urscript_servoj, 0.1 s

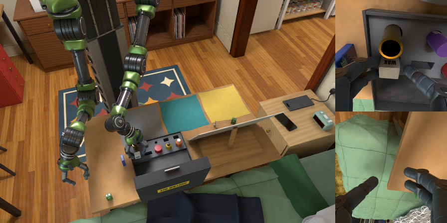R joints 35 11 102 -26 -78 -116, 520 -551 86, 31 -3 -95, 9 100 0, 41, tips 0 -30 146, 12 29 147, -12 29 147. L joints -52 49 36 -41 -93 -54, 567 -251 48, 23 -12 -97, 39 92 -2, 38, tips 0 29 146, 12 -26 146, -12 -26 147. Torso joints 619. Base. Camera 1204 -511 1198, -51 38 -77, 63 78 -4
servoj([0.6067, 0.1998, 1.7807, -0.4607, -1.3651, -2.0196]) # right
rq_move(171) # right
set_thumb([0.000, -0.030, 0.146]) # right
set_index([0.012, 0.029, 0.147]) # right
set_middle([-0.012, 0.029, 0.147]) # right
servoj([-0.9135, 0.8476, 0.6240, -0.7130, -1.6251, -0.9351]) # left
rq_move(178) # left
set_thumb([0.000, 0.029, 0.146]) # left
set_index([0.012, -0.026, 0.146]) # left
set_middle([-0.012, -0.026, 0.147]) # left
set_torso([0.619])
set_base([0.000, 0.000, 0.0000])

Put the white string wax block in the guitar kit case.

set_thumb([0.000, -0.029, 0.146]) # right
servoj([-0.9158, 0.8432, 0.6513, -0.7153, -1.6443, -0.9486]) # left
rq_move(175) # left
set_thumb([0.000, 0.028, 0.146]) # left
set_index([0.012, -0.029, 0.147]) # left
